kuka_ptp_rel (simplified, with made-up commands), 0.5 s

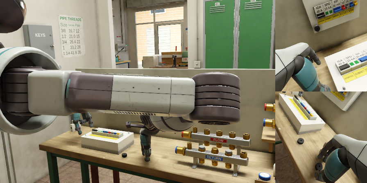R joints 103 75 -107 124 55 -39 33, 583 -281 914, -1 0 -100, 86 50 0, 36, tips 21 29 153, 34 86 155, 9 86 154. L joints 103 59 -103 123 35 -52 90, 665 152 963, 9 -26 -96, -100 -1 -8, 50, tips 21 -10 153, 22 -106 155, 9 -54 93. Torso joints 503. Base. Camera -388 -790 1421, 86 48 -19, 48 -88 -5

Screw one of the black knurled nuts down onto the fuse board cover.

R: PTP_REL {A1 -1.15, A2 -0.39, A3 -0.11, A4 -0.70, A5 -1.26, A6 0.88, A7 0.56}
R: GRIP(20.5)
R: SET_thumb({thumb_x -0.2, thumb_y 5.7, thumb_z -0.1})
R: SET_index({index_x 0.0, index_y -7.4, index_z 0.0})
R: SET_middle({middle_x 0.0, middle_y -7.5, middle_z 0.0})
L: GRIP(50.8)
